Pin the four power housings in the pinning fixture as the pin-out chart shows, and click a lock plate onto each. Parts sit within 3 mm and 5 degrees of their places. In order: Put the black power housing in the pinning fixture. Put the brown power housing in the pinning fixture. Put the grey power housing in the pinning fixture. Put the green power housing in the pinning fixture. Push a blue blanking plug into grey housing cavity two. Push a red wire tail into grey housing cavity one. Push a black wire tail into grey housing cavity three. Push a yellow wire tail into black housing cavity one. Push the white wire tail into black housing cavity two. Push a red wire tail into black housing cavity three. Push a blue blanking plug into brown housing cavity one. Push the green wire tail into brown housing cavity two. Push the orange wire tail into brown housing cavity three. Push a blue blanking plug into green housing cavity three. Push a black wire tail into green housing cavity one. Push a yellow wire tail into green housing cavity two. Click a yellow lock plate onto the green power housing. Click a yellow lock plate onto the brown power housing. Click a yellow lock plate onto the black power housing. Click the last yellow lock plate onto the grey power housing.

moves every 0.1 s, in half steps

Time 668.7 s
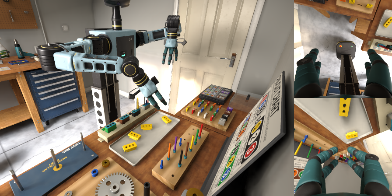C527 R519583402558581511483499598021t519481631i519518631m481519631r481480632e409532401 L538554493500600500451500413111t519566631i519434631m481434631r481566631e552516566

R656480414498598500500r500502499
R656480414498600500500
R656480414498600502500
R652486415498598502500
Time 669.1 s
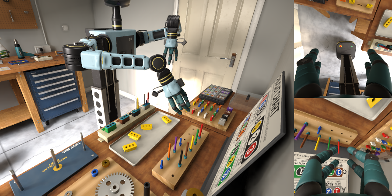C527 R544580387554582482534499594021t519481631i519518631m481519631r481482631e434531398 L538554493500600500451500413111t519566631i519434631m481434631r481566631e552516566

R643494421498592502500
R610516440496572499500
R572538463496550499500
R535538483496528499500
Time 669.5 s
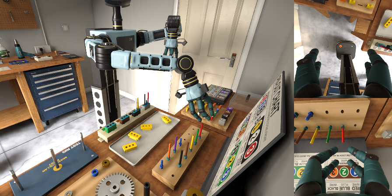C527 R561583377543583463566500575021t519481631i519518631m481519631r481482631e459531406 L539554493500600500451500413111t519566631i519434631m481434631r481566631e552516566

hold
hold
hold
hold
